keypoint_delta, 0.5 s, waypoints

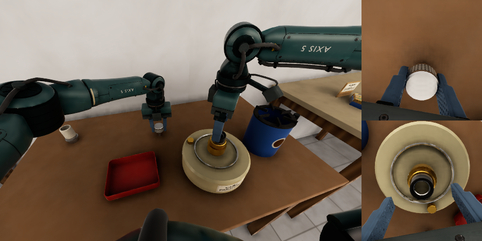R 113 256 290, 0 100 1, -45 1 -89, 85. L -95 402 441, -1 100 0, 99 1 15, 41. Base. Head -9 39. Camera 441, 0 63 78, 100 0 0

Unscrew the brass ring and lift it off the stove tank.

R502568500493500489505500512 L499496500518500503485501497 B500500500
